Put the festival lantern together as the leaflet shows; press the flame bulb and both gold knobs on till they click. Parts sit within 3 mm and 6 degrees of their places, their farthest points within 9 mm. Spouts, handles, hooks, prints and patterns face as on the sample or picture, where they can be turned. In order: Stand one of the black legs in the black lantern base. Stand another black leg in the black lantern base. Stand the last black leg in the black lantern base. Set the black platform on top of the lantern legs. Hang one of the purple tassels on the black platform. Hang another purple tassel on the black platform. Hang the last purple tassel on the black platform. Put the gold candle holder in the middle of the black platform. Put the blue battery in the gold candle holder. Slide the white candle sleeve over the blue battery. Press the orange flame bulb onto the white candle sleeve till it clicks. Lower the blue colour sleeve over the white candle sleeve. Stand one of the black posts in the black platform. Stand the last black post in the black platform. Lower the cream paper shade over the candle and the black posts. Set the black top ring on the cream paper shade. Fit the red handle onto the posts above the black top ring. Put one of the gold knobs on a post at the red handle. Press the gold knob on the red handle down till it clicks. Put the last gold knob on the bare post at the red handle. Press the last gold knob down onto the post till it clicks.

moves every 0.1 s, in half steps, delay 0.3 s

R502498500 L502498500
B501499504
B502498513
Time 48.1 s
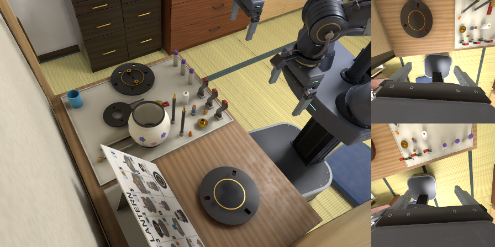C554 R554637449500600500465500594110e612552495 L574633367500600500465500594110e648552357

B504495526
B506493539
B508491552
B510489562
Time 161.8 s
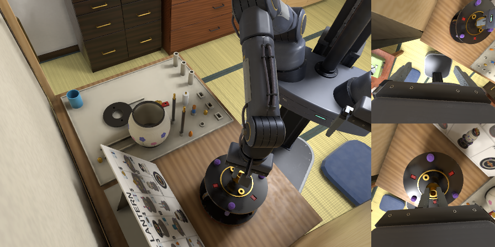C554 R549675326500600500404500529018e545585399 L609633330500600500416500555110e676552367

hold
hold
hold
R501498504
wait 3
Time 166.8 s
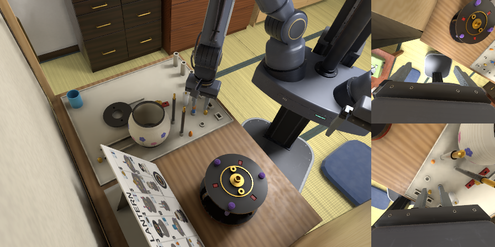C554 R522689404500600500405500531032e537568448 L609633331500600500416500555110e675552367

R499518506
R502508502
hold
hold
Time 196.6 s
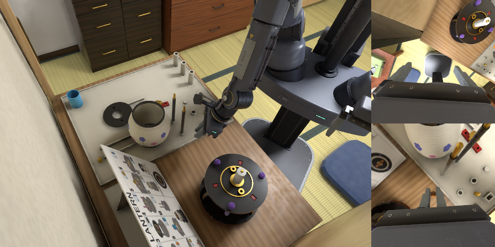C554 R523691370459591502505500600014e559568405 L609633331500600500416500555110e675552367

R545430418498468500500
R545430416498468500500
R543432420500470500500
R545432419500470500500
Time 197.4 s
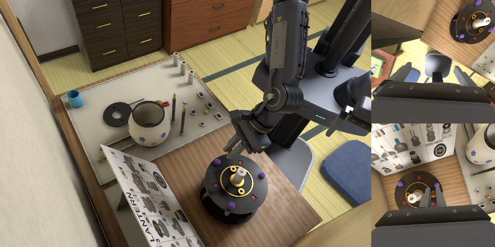C554 R542662335463591484461500592014e564564409 L609633331500600500416500555110e676552367

R510514484500486500500
R503514495500492500500
R502508502
hold
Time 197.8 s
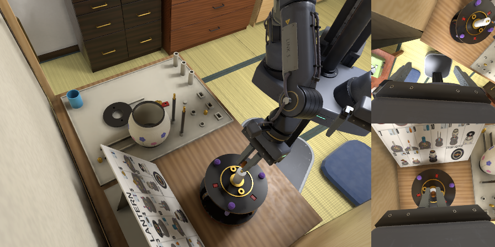C554 R547659326466591479446500584014e564566406 L609633330500600500416500555110e676552367

hold
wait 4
R500506502
R500512502
R500514502498498500500
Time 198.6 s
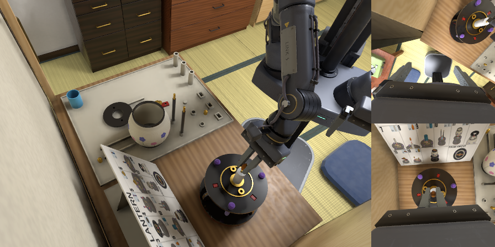C554 R547660326466591478445500584014e564566406 L609633331500600500416500555110e676552367

R500510502
R501508504500500500500
R500508502
R500506502
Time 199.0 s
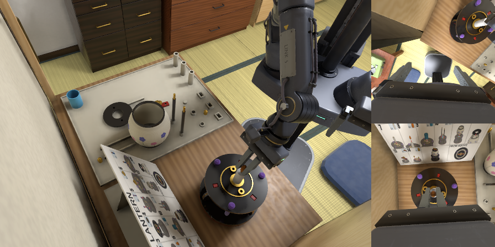C554 R547663326466591477445500583014e564566405 L609633330500600500416500555110e676552367

hold
hold
hold
R500508502
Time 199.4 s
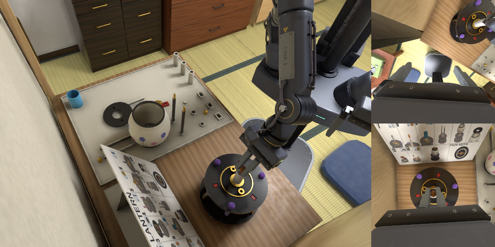C554 R547665326466591477445500583014e564567404 L609633331500600500416500555110e676552367

R498516502
R498522502
R498530502
hold
hold
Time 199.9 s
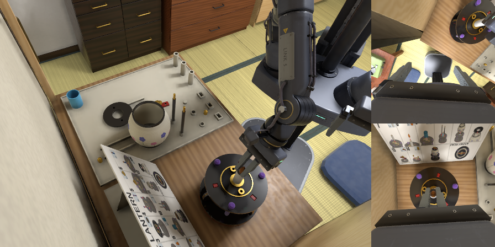C554 R547665326466591477445500583014e564567404 L610632331500600500416500555110e676552367

R499520504
R501512504
R501506504
R503500504e490504502
Re490504502
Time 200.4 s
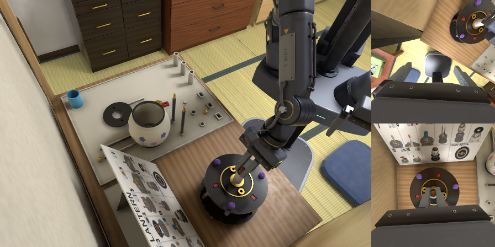C554 R547666326465591476445500583014e564567403 L610633331500600500416500555110e675552366

hold
hold
hold
R501500504500500500510
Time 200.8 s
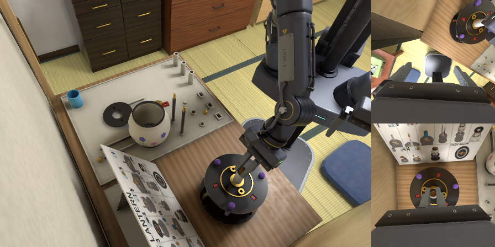C554 R547666326466591477445500583014e563568404 L609633330500600500416500555110e676552367

hold
hold
hold
hold
hold
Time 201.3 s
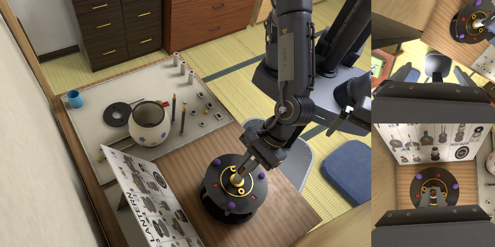C554 R547666326466591477445500583014e563568404 L609633330500600500416500555110e676552367

R502482500
R498462502
R487442510498502500500
R471434521498504502500
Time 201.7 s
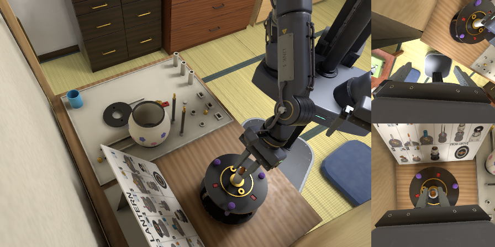C554 R547666326466591477445500583024e563567404 L609633331500600500416500555110e676552367

R441456538497506505500
R417492552497508507540
R406516558497508507540
R403520561497506507540
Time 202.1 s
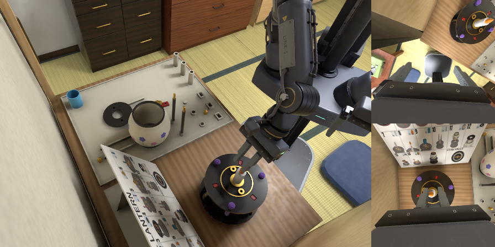C554 R544656328465591477446500584024e563564410 L609633331500600500416500555110e676552367

R405520562497506507540
R405520560497506507500
R405522560497508507500
R403522561497508507500
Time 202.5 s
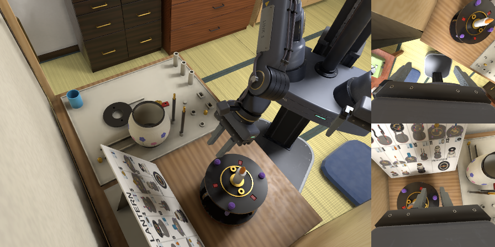C554 R523657340459588477450500587048e557562419 L609633331500600500416500555110e676552367

R409520560495506507500
R407520560497506507500e467512520
R409520560497506507500
R407522560497506507500
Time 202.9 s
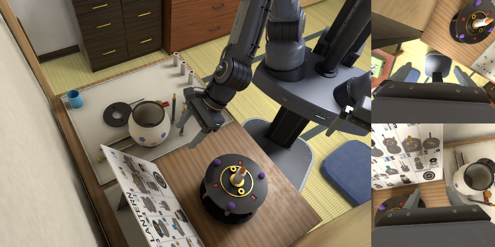C554 R503662352454586477455500589066e552563424 L609633331500600500416500555110e676552367

R407522560497506507500
R407520560497508507500
R405520560497508507500
R408520558497506507500
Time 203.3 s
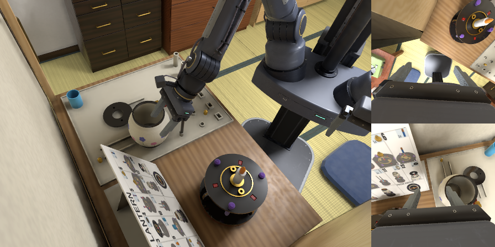C554 R483667365449583477459500591066e545566427 L609633331500600500416500555110e676552367

R409520560497506507500
R405520560497506507500
R405520560497506507500
R407518560497506509500
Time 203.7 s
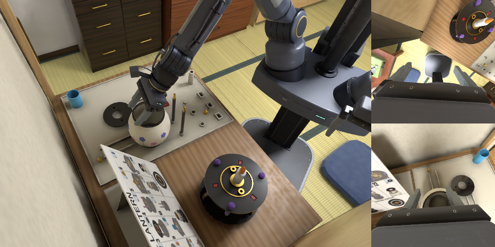C554 R463672377445581478463500593066e536572430 L609633331500600500416500555110e676552367

R409518560497508509500
R410520557497508507500
R407520560499506506500
R405520560499506506500e451572549
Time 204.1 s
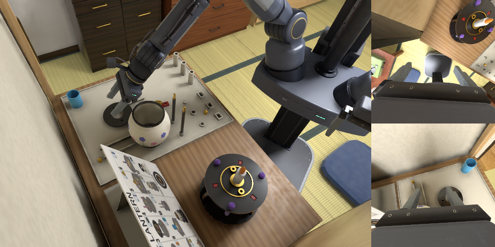C554 R442676390440577479468500595066e527581436 L609633331500600500416500555110e676552367

R408518558497506509500e457576544
R410518557497506509500e462582541
R410522557499506508500
R414526555499506508500
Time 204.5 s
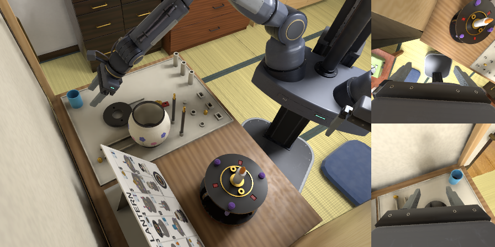C554 R422681402436575482473500596066e516596445 L609632331500600500416500555110e676552367

R436532541497506507500
R458536529497506507500
R480528513
R494514501
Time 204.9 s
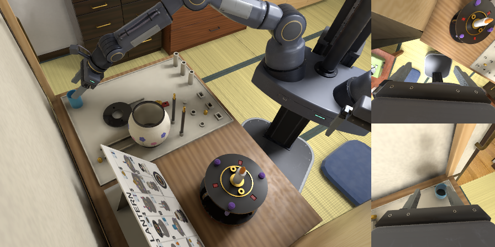C554 R405686412432571484476500597066e511611450 L609633331500600500416500555110e676552367

R502504500
hold
R504498499
hold
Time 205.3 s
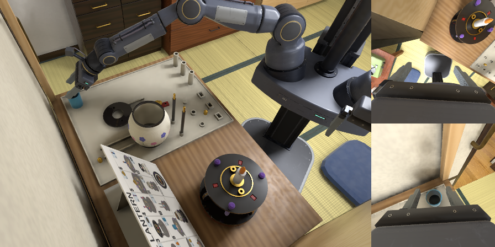C554 R399692417430569485479500598066e509622450 L609633331500600500416500555110e676552367

hold
R502496500
hold
hold
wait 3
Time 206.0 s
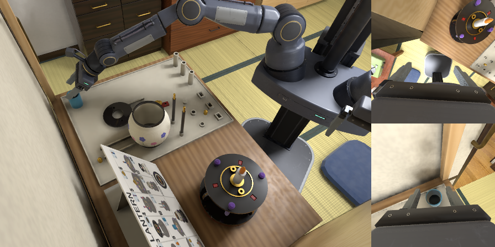C554 R399693416430569484479500598066e509622449 L609633331500600500416500555110e676552367

hold
R504496499
hold
R504496499
R504496499
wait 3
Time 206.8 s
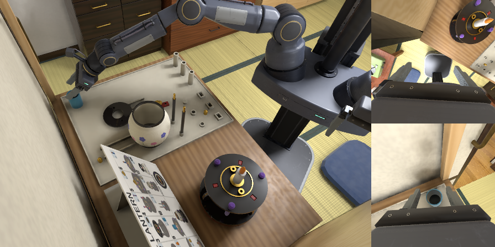C554 R399692416430569484479500598066e509622449 L609633331500600500416500555110e676552367

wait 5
R504510501
R505522503
R505536503
R502538502
R504534501
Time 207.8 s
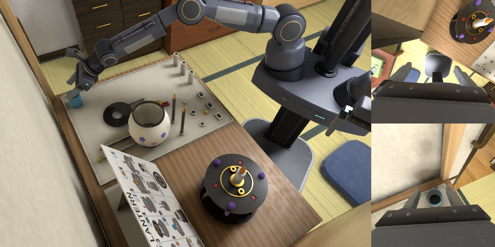C554 R399693416430569484479500598066e509622449 L609633331500600500416500555110e676552367

R502520502
hold
R504500499
hold
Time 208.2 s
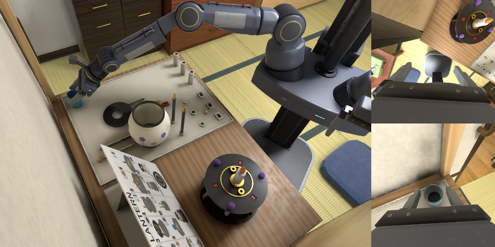C554 R400702416430569484479500598066e509628448 L609633331500600500416500555110e676552367

R502498500500500500460
R502496502500500500460
R504496501500500500460
R504496501500500500460
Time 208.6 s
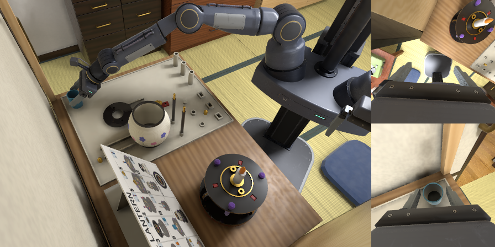C554 R400702416430569484479500598066e509629448 L609633331500600500416500555110e676552367

R502498500500500500490
R502498500500500502490
R502496500500500502490
hold
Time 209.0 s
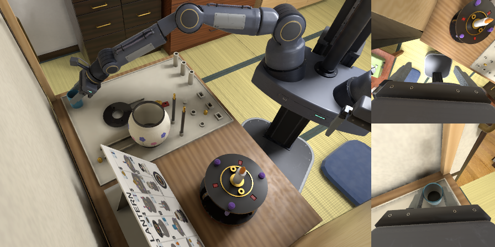C554 R400702417430570484479500598047e509629448 L609633331500600500416500555110e676552367

hold
hold
hold
hold
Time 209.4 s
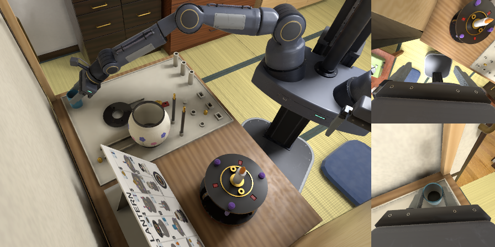C554 R400702416429569485479500598046e509629448 L609633331500600500416500555110e676552367

R504482499500498500500
R510466496500494500500
R526446486500484500500
R544436472500476500500
R564428457500468500500
R580432446500466500500
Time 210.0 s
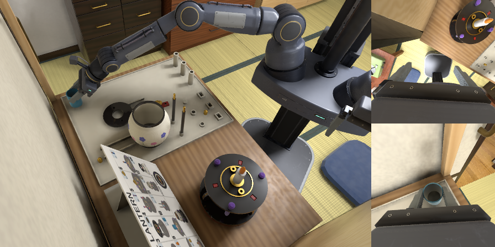C554 R401698416430569483476500597046e509622451 L609633331500600500416500555110e676552367

R588438443500466500500
R591444440500466498500
R591448440500466498500
R593450440500466500500e521464541
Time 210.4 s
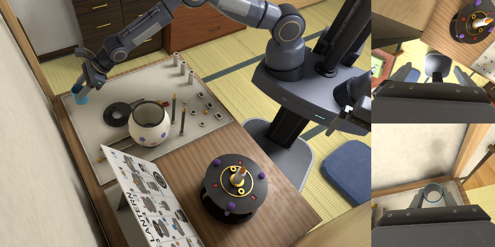C554 R414685407435569468455500589046e513604459 L609633331500600500416500555110e676552367

R593452440500466500500e520472537
R595452440500466500500e519474531
R595452440500466500500e516478526
R595454440498466498500e514482522
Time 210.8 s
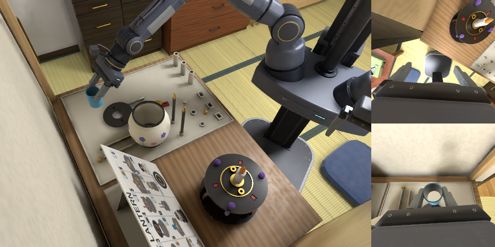C554 R433674394445569453435499576046e518594467 L609632331500600500416500555110e675552367

R595458440498466498500e511488518
R596458442500466500500
R597460439500466500500
R600462441500466500500
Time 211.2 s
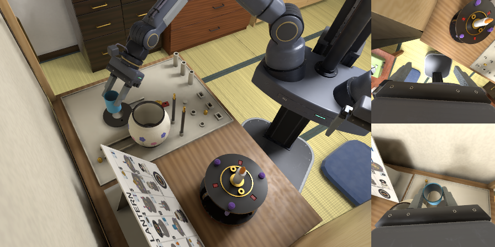C554 R453665382458569441419500558046e522590472 L609633331500600500416500555110e675552367

R602464441500466500500
R602466441500466500500
R602470441500466500500
R602472443500466500500e490510487
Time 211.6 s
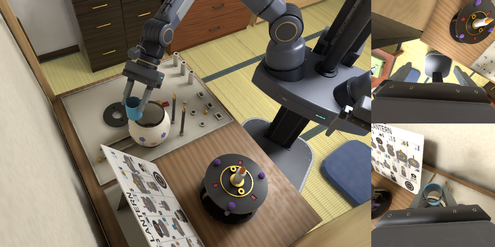C554 R473657369473569433407500537046e524587472 L609633331500600500416500555110e675552367

R606474440500466500500e487514482
R602476443500466498500e488512474
R600478443500466498500e488508465
R604476442498466500500e487510460
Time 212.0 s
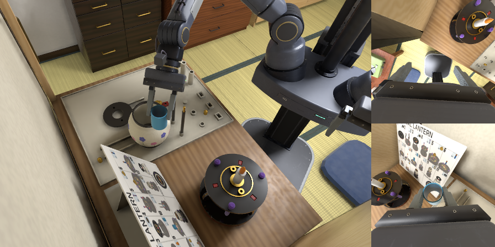C554 R494651357491570429401499513046e523587469 L609633331500600500416500555110e675551367

R604478444500468500500e487512456
R606478444500466500500
R602478445500466500500
R602478443500466500500
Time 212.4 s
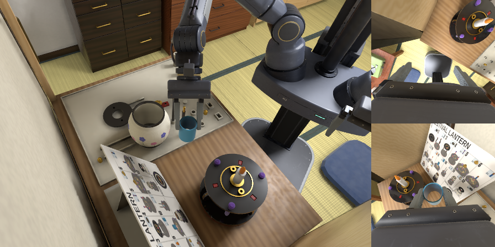C554 R512647346506569428400500491046e521588464 L609633331500600500416500555110e675552367

R600482443500466500500
R595490448500466500500
R575504461500470500500
R549516476498478500500
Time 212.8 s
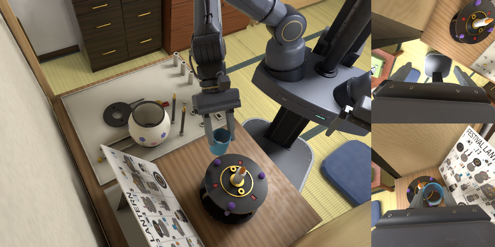C554 R534643334523570432405500467046e519591451 L609633331500600500416500555110e676552367

R523518490498486500500
R510516498500492500500
hold
hold
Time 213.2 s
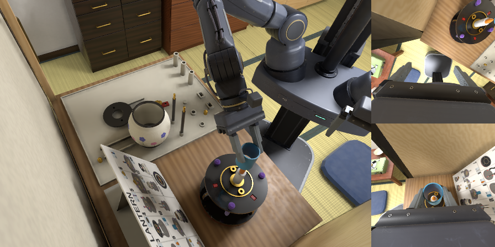C554 R550644325538570439415500447046e517597438 L609633331500600500416500555110e676552367

hold
hold
hold
R500500502
Re494512501
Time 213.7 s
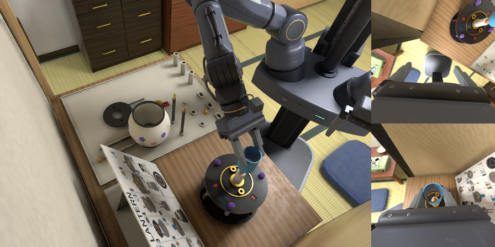C554 R550646325539570440416500445046e517598437 L609633331500600500416500555110e676552367

hold
hold
R502498502
hold
hold
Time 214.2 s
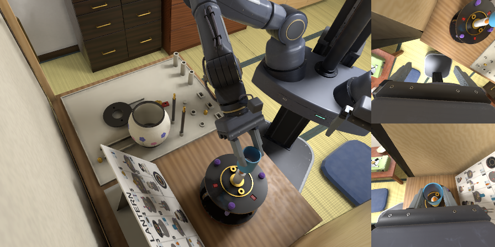C554 R550646325539570440416500445046e516600437 L609633331500600500416500555110e676552367

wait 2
R500508502
R501522504
R501542504
R500560502
R500572502
R502574502
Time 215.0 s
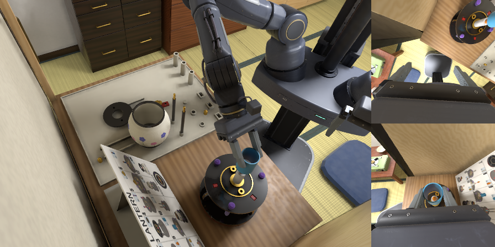C554 R550651325539570440416500445046e515602437 L609633331500600500416500555110e676552367

R502566502
R502554502
R500538502500500500500
R502520502
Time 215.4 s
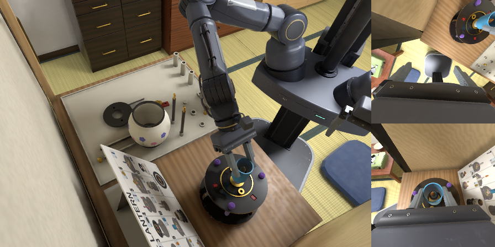C554 R550664325539570440416500445046e513607436 L609633331500600500416500555110e676552367

R500508502
hold
hold
hold
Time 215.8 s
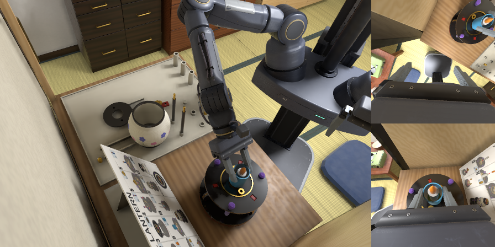C554 R550671325540569439416500445046e512612435 L609632331500600500416500555110e676552367

R500504500
R500502500
hold
R502502500
